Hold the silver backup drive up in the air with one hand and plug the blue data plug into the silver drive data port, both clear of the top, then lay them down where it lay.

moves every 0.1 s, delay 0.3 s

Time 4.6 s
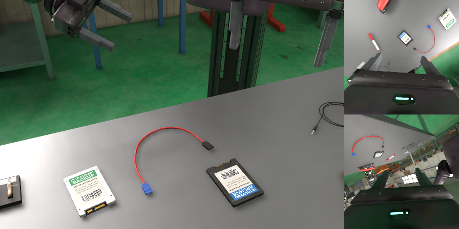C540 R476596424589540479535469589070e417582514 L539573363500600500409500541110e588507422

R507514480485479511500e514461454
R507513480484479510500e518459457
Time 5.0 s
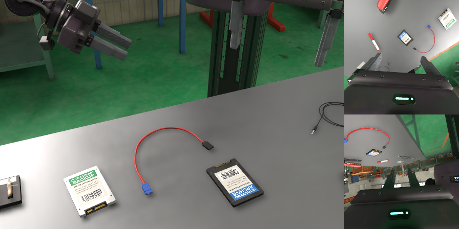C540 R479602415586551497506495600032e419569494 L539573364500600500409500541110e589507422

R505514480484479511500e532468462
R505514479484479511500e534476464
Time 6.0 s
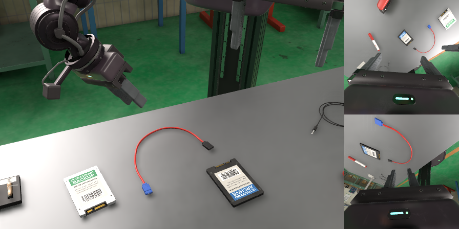C540 R485617391553584515428534561032e449540459 L540573363500600500409500541110e589507422

R504512476484480510500
R504512476484479510500
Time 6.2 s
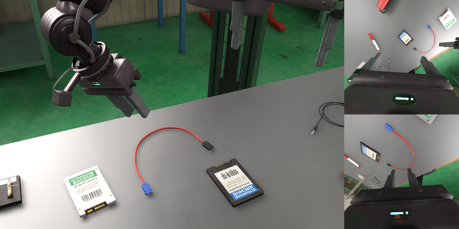C540 R486620385544589512417535544032e455539456 L540573363500600500409500541110e589507422

R505512476484479510500
R505511476484479510500e515510491
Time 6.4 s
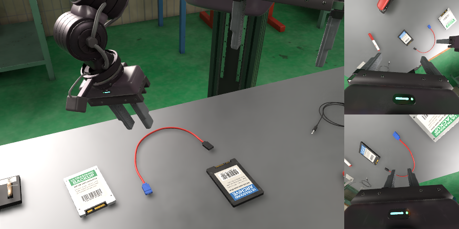C540 R487624380535593508409532526032e460539453 L540573363500600500409500541110e589507422

R505511476484480510500e512515491
R504511477485481509500e509516492
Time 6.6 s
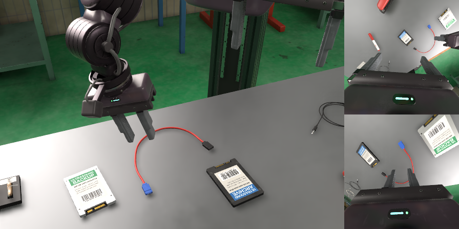C540 R488626374527596501404527507032e464539452 L540573363500600500409500541110e589507422

R504509480487483508500e507513494
R503506485490487506500e505510496
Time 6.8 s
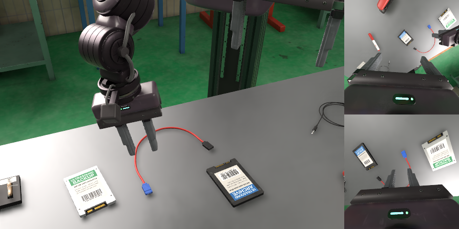C540 R489629368520598494403519488032e467540450 L540573363500600500409500541110e589507422

R502504491493491504500e503509497
R501502496496496502500e503508497
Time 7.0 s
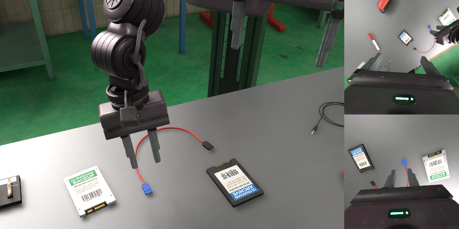C540 R490632363515598485405510472032e469543449 L540573363500600500409500541110e589507422

Re502506498
R500499502
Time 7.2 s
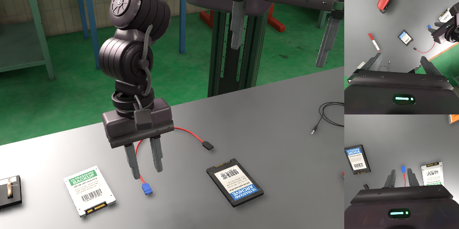C540 R491633359512597479408503462032e470544448 L540573363500600500409500541110e589507422

R500499502500500500500
hold
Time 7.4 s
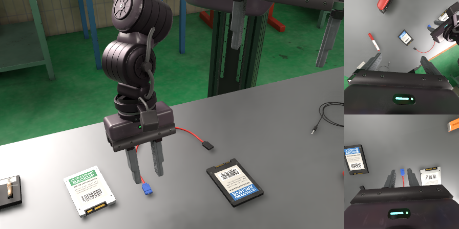C540 R491634358511597477409500458032e470545448 L540573363500600500409500541110e589507422

hold
R499499502
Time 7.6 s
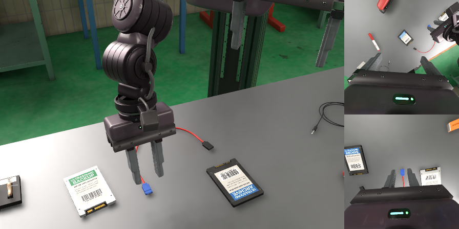C540 R491634358511597476409500458032e470546448 L540573363500600500409500541110e589507422

hold
R498499503
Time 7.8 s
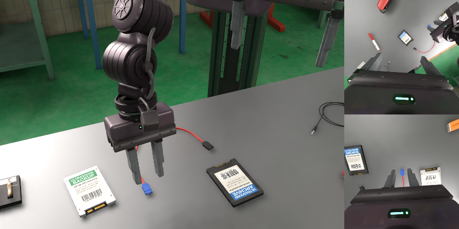C540 R492634357511597477409500458032e470546448 L540573363500600500409500541110e589507422

R497499503
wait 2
R499507502502500501500 L496503505496504499460e502498502
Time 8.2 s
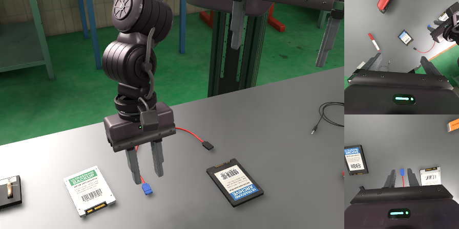C540 R491634358511597477409500458032e469546448 L540573363500600500409500541110e589507422

R499515501504500502500 L492508508492508498460e508495505
R500517501503499502500e517524491 L487512511488513498460e511496505
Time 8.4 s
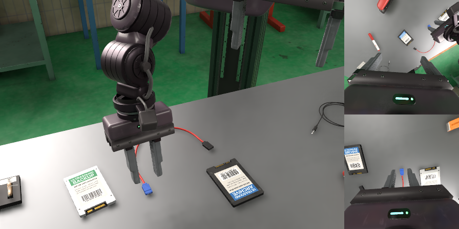C540 R491634358511597477409500458032e469545448 L540573363500600500409500541110e589507422

R499515502502499501500 L483515513485516498460e511498502
R499513503 L479516515483518497460e509501499
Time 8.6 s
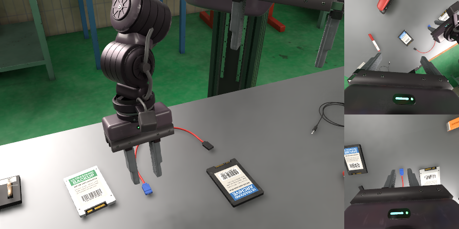C540 R490635358510597478409500458032e470546447 L539574364501600498410501543110e590506422

R499509502 L478515516482519497460
R499507502 L478516516482519497460
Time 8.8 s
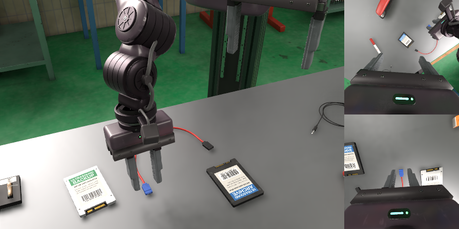C540 R491639357509598480410500457032e474551446 L537577366502599489414507551094e593505424

R500506502500500500468 L478516516483519497463
R500504502 L478516516483519497500
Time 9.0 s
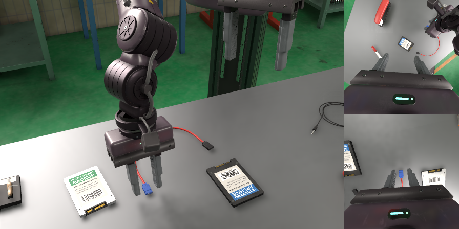C540 R491642357509598482410500457032e475553445 L532580369502597477422516561065e596505424

L477515516482519497500
L479514515483518497500
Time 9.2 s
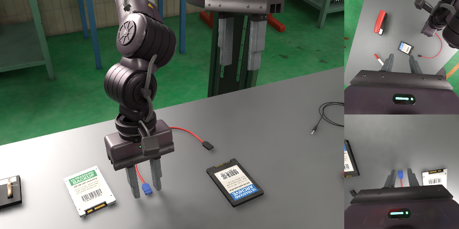C540 R490644357509598482410500457032e475555445 L527584372500593463432527568036e596504425

L481513514486516498500
L485510511489512498500e488506493
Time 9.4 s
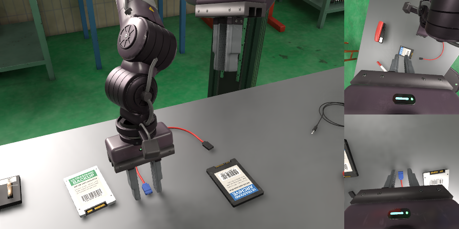C540 R490645357509598482410500457032e476555445 L522588375496587452444538573013e594504425

L490506508492508499500e492510488
L495503505496504499500e497507491
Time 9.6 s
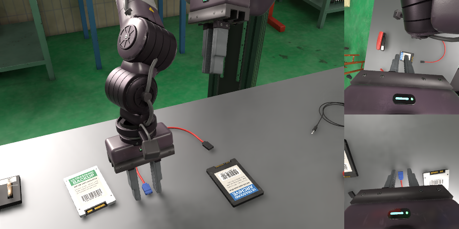C540 R490645357509598482410500457024e476556445 L518591378491581442455549575013e591503426

hold
hold
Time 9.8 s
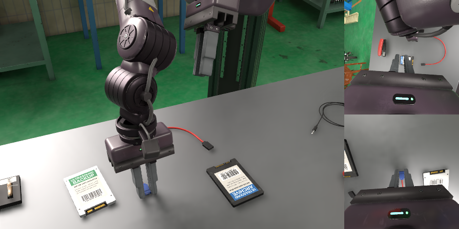C540 R490645357509598482410500457014e476556445 L514593380486575436463556574013e588504425

L501499501500500500500
hold
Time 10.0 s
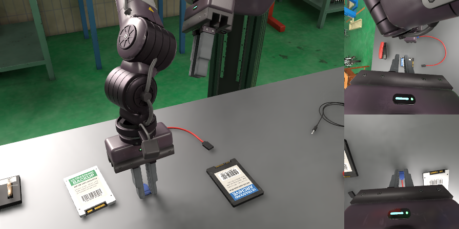C540 R490645357509598482410500457013e476556445 L513594381484573434466559573013e587505423

L500499501
hold
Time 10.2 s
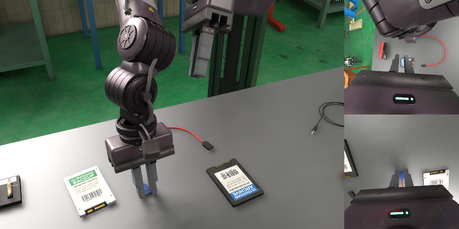C540 R490645357509598482410500457013e476555445 L513594381484573434466559573013e587506423

L500498502
R501499502
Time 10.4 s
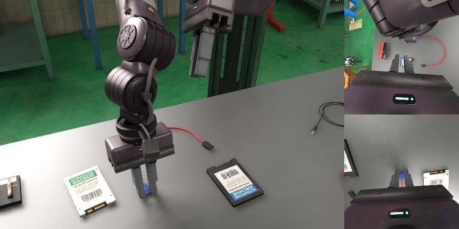C540 R490645357509598482410500457013e476555445 L513594381484573434466559573013e587506423

hold
hold
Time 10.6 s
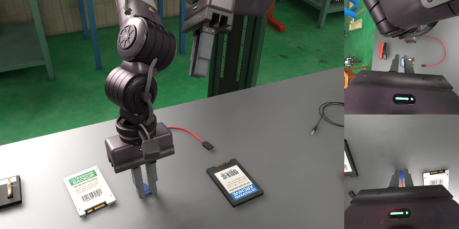C540 R490645357509598482410500457013e476555445 L513594381484573434466559573013e587506423

hold
R500490503 L495502505497504499500
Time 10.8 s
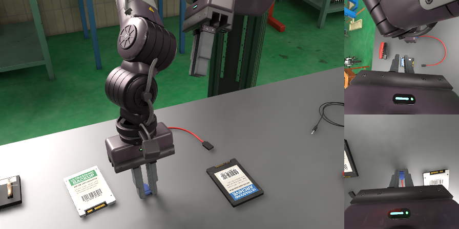C540 R491645357509598482410500457013e476556445 L513594381484573434466559573013e587505424

R499479504500501500500 L490506508493508499500
R495469508501502499500 L485509512488512498500
R491466516502504498500 L481512515485515497500
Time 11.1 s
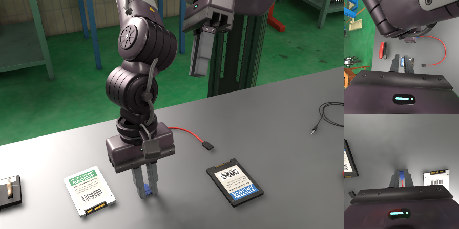C540 R491645357509598482410500457013e476556445 L513594381484573434466559573013e587505424

R485469527504507496500 L477514518484517497500e466503506
R480475536506509494500 L476514519484518497500e463505508
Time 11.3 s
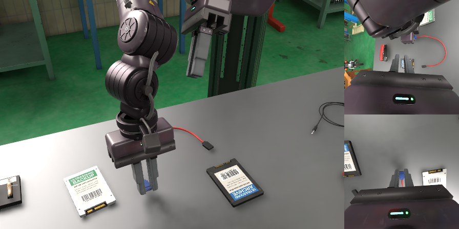C540 R491641358509598482409500457013e475552445 L511595383481570431471563572013e585505424

R477479541507510493500 L477514518483519497500e461508508
R477481541507511493500 L477514518483519497500e460513507
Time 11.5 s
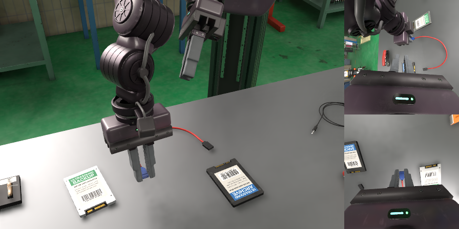C540 R489633360509598482408501460013e471547447 L507598385474563427481571568013e579506425

R480483538506510494500 L478514519483518497500e464522499
R483485533506509494500 L478515520483518497500e470530490
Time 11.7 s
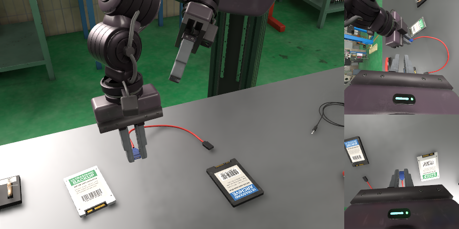C540 R485628368512598486406507467013e462542451 L502601389465554424491579560013e571507427

R487488525505507496500 L478515519483519498500e475534486
R492492517504504497500 L478514517484518498500e481532486
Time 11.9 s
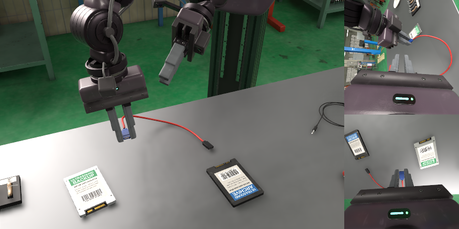C540 R479623376516598489404513475013e453539457 L496605393455545423502587550013e562509429

R497496509502502499500 L476514508487514498500e489523490
L475513498491510499500e493510498
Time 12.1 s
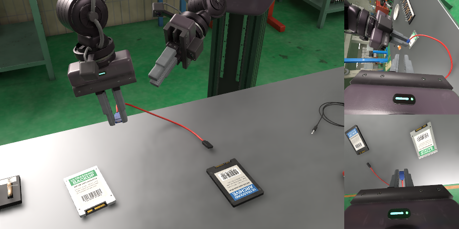C540 R475620383520598491403518482013e446537463 L491608397446537424510592538013e555515427

L480508491495505500500e496501503
L486503490498502500500e499497503
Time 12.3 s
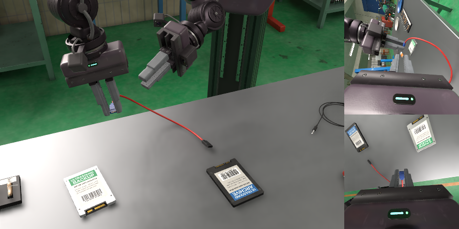C540 R473618387522597493403521486013e443536465 L486611401436529428516596524013e550522424

L493501495e500496503
hold
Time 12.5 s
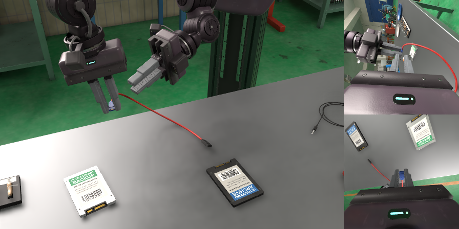C540 R473618388522597494403521487013e443536466 L480615400431525432519597516013e549526423

hold
hold
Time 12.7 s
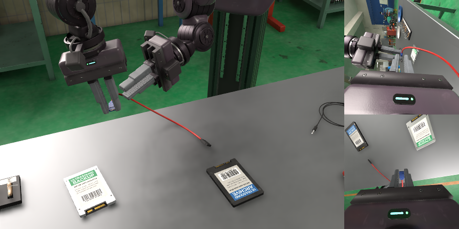C540 R473618388522597494403521487013e443536466 L476616398430523432519597514013e549526423

hold
L502500501
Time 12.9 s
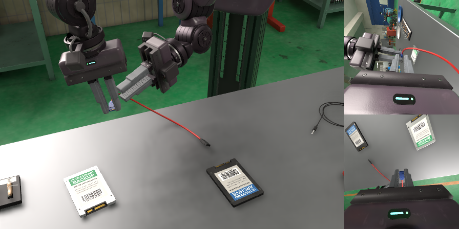C540 R473618388522597494403521487013e443536466 L476616397430523432519597513013e549526423

R502500500 L503500501
hold
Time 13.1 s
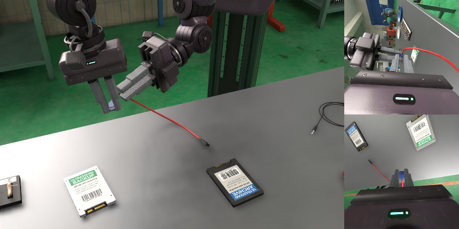C540 R473618388522597494403521487013e443536466 L476616397430523432519597514013e549525423

hold
hold
